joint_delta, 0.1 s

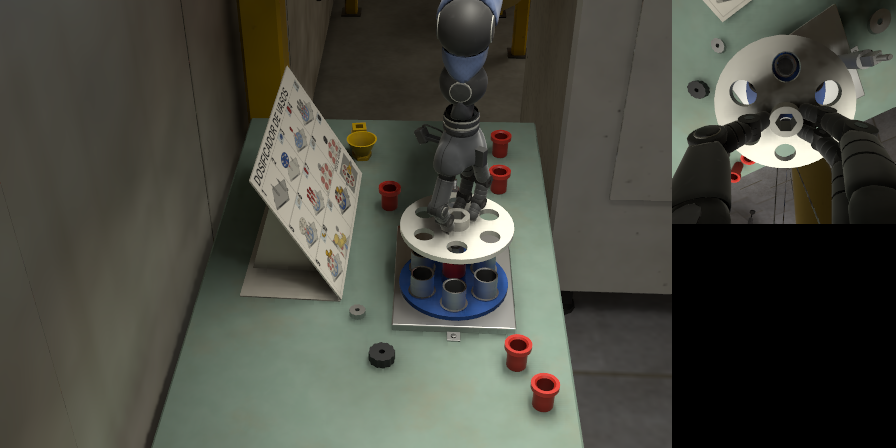R joints 103 32 -117 121 -67 0 -64, 620 -118 1000, 0 0 -100, -49 -87 0, 34, tips 0 -28 176, 15 28 178, -15 28 178. Torso joints 822. Base. Camera 567 1258 2009, 15 -79 -60, -99 -17 -3

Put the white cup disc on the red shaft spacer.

R497501499497502498491485t500525490i500480494m500480494 B500500500
